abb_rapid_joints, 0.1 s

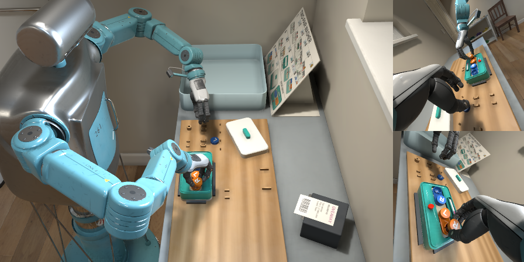R joints 98 39 -115 124 40 -48 67, 427 -75 96, 0 0 -100, 77 64 0, 24, tips 15 27 124, 24 66 126, 7 66 125. L joints 64 68 -73 115 104 -39 -33, 426 187 130, 0 -25 -97, -43 88 -22, 33, tips 15 -23 125, 24 -71 125, 6 -71 125. Torso joints 307. Base. Camera 513 -891 1067, -7 73 -68, 100 5 -5
T_ROB_R: MoveAbsJ [97.8,38.8,-115.4,123.6,39.7,-48.3,66.9], vmax, fine, tool0;
T_ROB_R: g_MoveTo 23.9;
T_ROB_R: Set_thumb [14.7,26.7,124.4];
T_ROB_R: Set_index [24.0,65.6,125.5];
T_ROB_R: Set_middle [6.6,65.6,124.8];
T_ROB_L: MoveAbsJ [64.1,68.4,-72.8,114.9,103.9,-39.2,-33.1], vmax, fine, tool0;
T_ROB_L: g_MoveTo 32.9;
T_ROB_L: Set_thumb [15.2,-23.0,124.5];
T_ROB_L: Set_index [23.6,-70.6,125.4];
T_ROB_L: Set_middle [6.4,-71.1,125.3];
Set_torso [307.5];
Set_base [0.0,0.0,0.0];

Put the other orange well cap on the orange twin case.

T_ROB_R: MoveAbsJ [97.6,39.0,-115.5,123.9,39.7,-48.4,66.7], vmax, fine, tool0;
T_ROB_R: g_MoveTo 9.4;
T_ROB_R: Set_thumb [16.7,43.7,120.1];
T_ROB_R: Set_index [22.4,55.9,122.7];
T_ROB_R: Set_middle [6.5,58.9,122.6];
T_ROB_L: MoveAbsJ [64.1,68.4,-72.9,114.9,103.9,-39.2,-33.0], vmax, fine, tool0;
T_ROB_L: g_MoveTo 33.1;
T_ROB_L: Set_thumb [15.3,-22.6,124.6];
T_ROB_L: Set_index [23.7,-70.7,125.7];
T_ROB_L: Set_middle [6.5,-70.8,125.6];
Set_base [-0.1,-0.1,0.0];
